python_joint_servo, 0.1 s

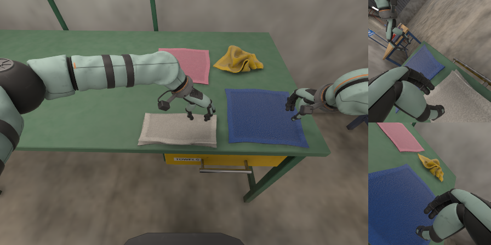R joints 55 89 -55 120 74 -65 77, 497 -329 923, 0 0 -100, 100 -1 0, 25, tips 13 20 104, 18 58 105, 3 58 105. L joints 91 34 -84 81 124 -52 -22, 503 -48 893, 0 0 -100, 1 100 0, 33, tips 13 -17 104, 18 -62 105, 3 -62 105. Torso joints 227. Base. Head 0 45. Camera 149 -2 1342, 60 0 -80, 0 -100 0
right.servo_j([0.966, 1.547, -0.969, 2.088, 1.284, -1.128, 1.345])
right.gripper.move(0.025)
right.move_thumb(0.013, 0.020, 0.104)
right.move_index(0.018, 0.058, 0.105)
right.move_middle(0.003, 0.058, 0.105)
left.servo_j([1.581, 0.598, -1.472, 1.421, 2.171, -0.906, -0.391])
left.gripper.move(0.033)
left.move_thumb(0.013, -0.017, 0.104)
left.move_index(0.018, -0.062, 0.105)
left.move_middle(0.003, -0.062, 0.105)
torso.move(0.227)
base.move(0.000, 0.000, 0.000)
head.move(0.000, 0.784)

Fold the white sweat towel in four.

right.servo_j([0.966, 1.547, -0.969, 2.088, 1.283, -1.127, 1.344])
left.servo_j([1.582, 0.589, -1.473, 1.415, 2.168, -0.904, -0.387])
left.move_index(0.017, -0.062, 0.105)
head.move(0.000, 0.787)
